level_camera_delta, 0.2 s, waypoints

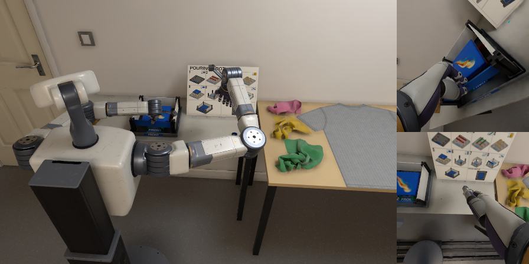R 69 792 1120, -50 84 -20, 38 42 82, 28, tips 55 104 74, 26 141 101, 4 153 102, -18 145 98, -40 123 85. L -256 953 1216, -29 95 10, 1 11 -99, 0, tips 14 -39 124, 24 -51 126, 5 -53 125, -10 -43 56, -22 -41 51. Base. Camera 1846, 0 65 76, 100 1 0

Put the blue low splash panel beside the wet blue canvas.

R500500500i501503496m500499501r500500500 L500505500500500500500t504482493i497510496m500508496r500501500l501501500 B500500500
